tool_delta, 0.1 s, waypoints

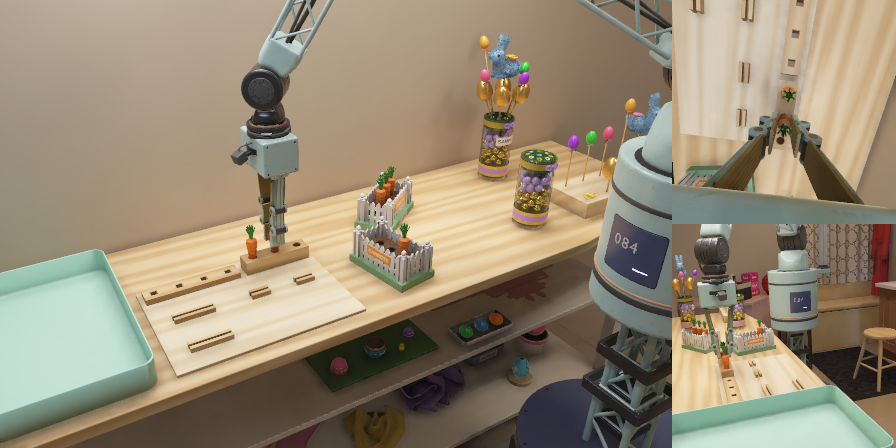R -142 696 1231, -1 100 0, -50 0 87, 23. Base. Camera 1543, 0 48 88, 100 0 0

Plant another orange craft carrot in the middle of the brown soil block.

R500500492500500500495 B500500500
